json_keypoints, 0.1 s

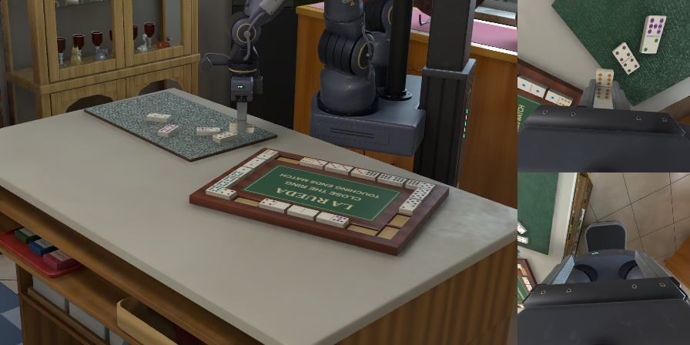R 309 3 316, 0 0 -100, 0 -100 0, 110. L 239 432 64, 0 -1 -100, 33 -94 1, 27. Base. Camera -447 2178 713, 32 -87 -38, -93 -35 3
{"right": {"points": [309.3, 3.4, 436.0, 308.9, 68.1, 315.9, 308.9, -61.9, 316.2]}, "left": {"points": [239.1, 432.9, 184.5, 247.2, 410.1, 64.6, 231.6, 454.1, 64.3]}, "base": [0.0, 0.0, 0.000]}

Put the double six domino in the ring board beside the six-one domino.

{"right": {"points": [309.0, 3.2, 436.0, 308.9, 68.1, 316.0, 308.9, -61.9, 316.1]}, "left": {"points": [181.5, 458.0, 184.7, 184.2, 440.9, 64.7, 179.4, 475.3, 64.7]}}
